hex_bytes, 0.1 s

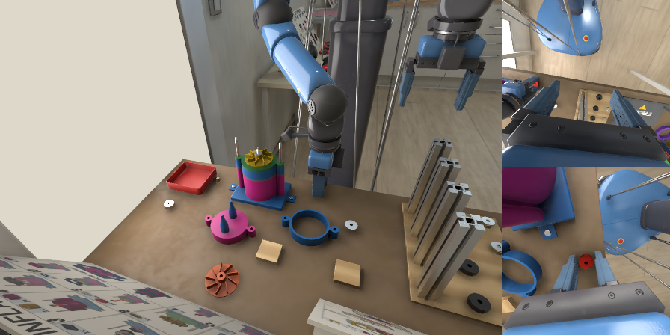R 136 448 494, 0 100 0, 37 0 93, 33. L 360 249 524, 0 100 0, 93 0 -36, 94. Base. Camera 462, -5 60 80, 100 8 0

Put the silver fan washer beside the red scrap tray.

7FF7FF7D0800800800A4F800800800800800800000800800800
